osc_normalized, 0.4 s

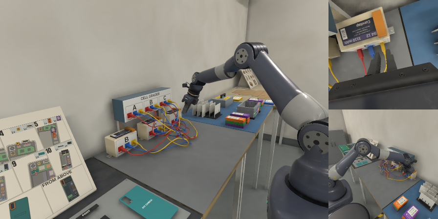R 693 -268 83, 43 0 -90, 0 -100 0, 16. Base. Camera 141 654 410, 59 -76 -28, -80 -60 -4

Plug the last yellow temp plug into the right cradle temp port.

[-0.044, -0.002, 0.052, 0.001, 0.003, 0.014, -0.01, 0.000, 0.000, 0.000]
